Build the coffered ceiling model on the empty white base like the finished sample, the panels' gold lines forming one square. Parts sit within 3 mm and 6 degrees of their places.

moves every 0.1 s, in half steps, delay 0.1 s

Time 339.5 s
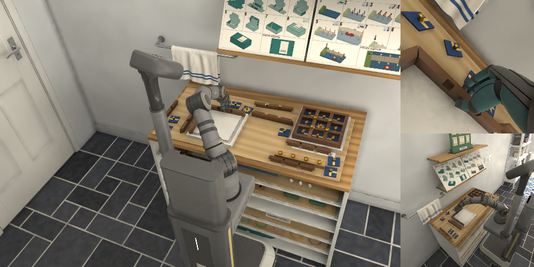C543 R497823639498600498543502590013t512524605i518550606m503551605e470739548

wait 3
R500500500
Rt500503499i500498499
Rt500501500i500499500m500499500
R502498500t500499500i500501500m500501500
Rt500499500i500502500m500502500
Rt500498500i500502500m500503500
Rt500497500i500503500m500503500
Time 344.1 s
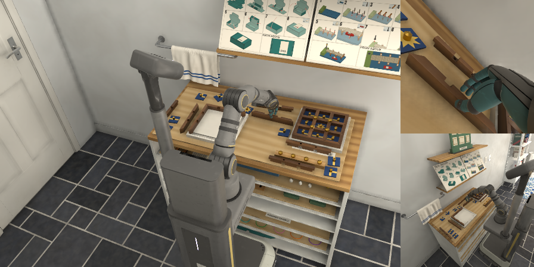C543 R557824619500600500546500589017t513524605i518553606m503555606e508733542

Rt500500499i500498499m500494500
Rt500503499i500495498m500499499
Rt500505499i499495498
R500500500
hold
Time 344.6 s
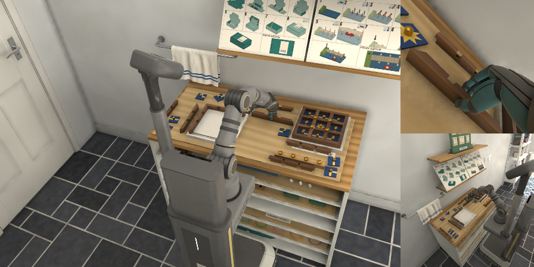C543 R557826619500600500546500589013t513524605i518549606m503550605e509734543

Ri500496499m500499500
R500496500
R500480500
R495460497
R480434492500498500500
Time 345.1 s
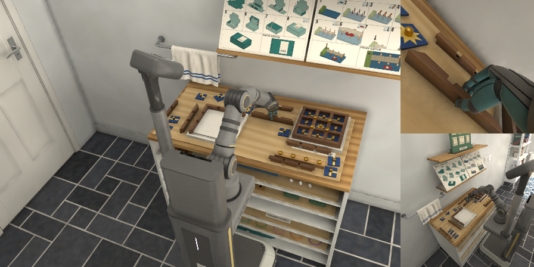C543 R557825619500600500546500589013t512524605i518549606m503551605e509734543

R464420486500496500500
R461432484500482502500
R468454487503468503500
R475476487503456505500
R477484489503452505500
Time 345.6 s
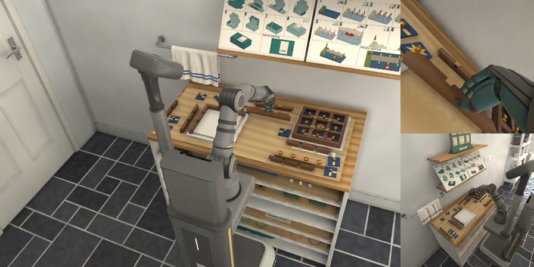C543 R552813617500600501540499592013t512524605i518549606m503551605e504727536

R471488488505450505500
R466490487505450505500
R460492487506448507500
R457492483506448507500
R453492482508448506500
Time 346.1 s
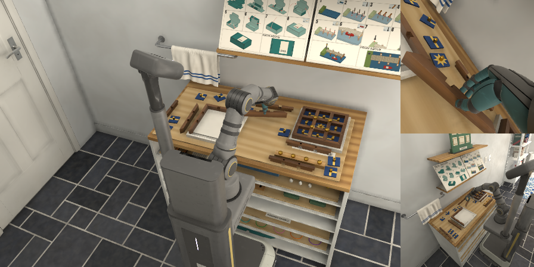C543 R546811614496600503508498600013t512524605i518549606m503551605e511726530

R453494482507450505500
R453494482507450505500
R453494482507450505500
R452494480507450505500
R452494480509450504500
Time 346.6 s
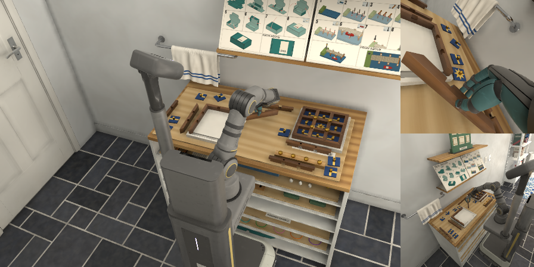C543 R536810611491599505474493596013t512524605i518549606m503551605e514726527

R452496480509450504500
R453496482509450504500
R453496482509450504500
R453494482509448504500
R457494483509450504500e507508511
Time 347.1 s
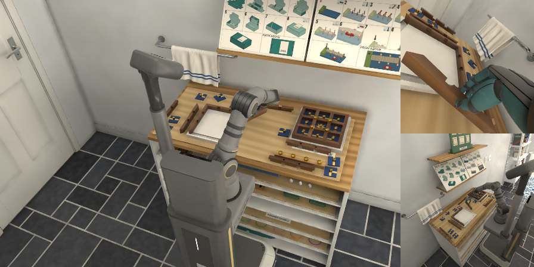C543 R527809608487599507444486582013t512524605i518549606m503551605e516726527

R462496486511450504500e507510515
R469498489511450504500
R473500490511450504500
R471502488511454502500
R468506487509462502500
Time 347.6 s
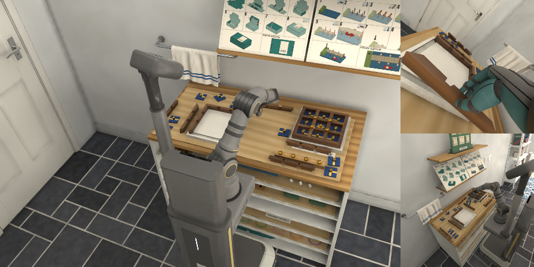C543 R519809605482598509420480557013t512524605i518549606m503551605e518728529

R464516486506474501500
R466526487
R475524489
hold
R495506497
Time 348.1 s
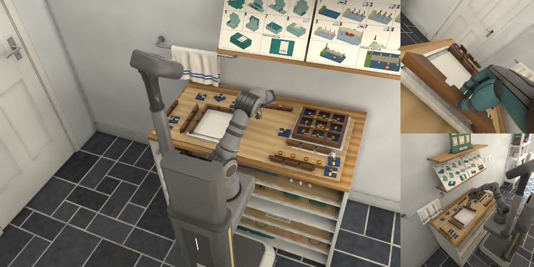C543 R513812602480597510412477541013t512524605i518549606m503551605e519730531

hold
hold
hold
R500500500500504500500
R498500500500508500500
R498502498500512502500
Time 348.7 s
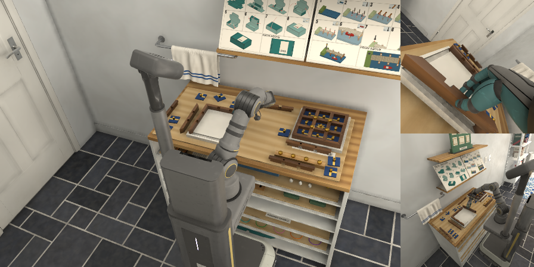C543 R512813602480597510412477541013t512524605i518549606m503551605e518729531

R498504498500512502500
R496510499498510500500
R496516501
R495520503
R495522503
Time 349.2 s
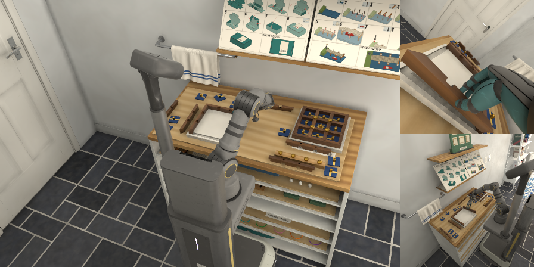C543 R511814602480597511415477547013t512524605i518549606m503551605e518729530

R497520503
R498516500
R500514500
R500510500
R502508500
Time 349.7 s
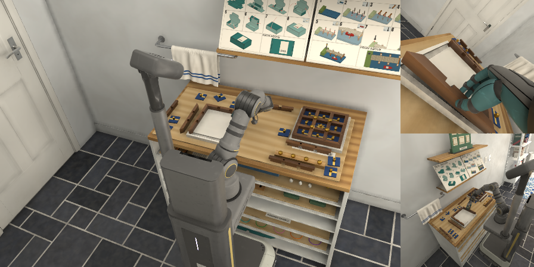C543 R510818603480597511415477548013t512524605i518549606m503551605e519730531

hold
R504502499
hold
R500502500496500491500
R495504503492500481500
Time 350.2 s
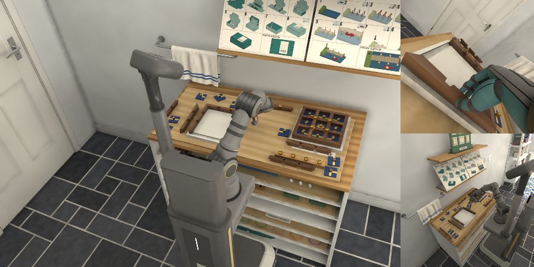C543 R511819602480597511415477548013t512524605i518549606m503551605e520731532

R491506504490500476500
R489506505490500476500
R491504504491500479500
R493504504492500481500
R495502503
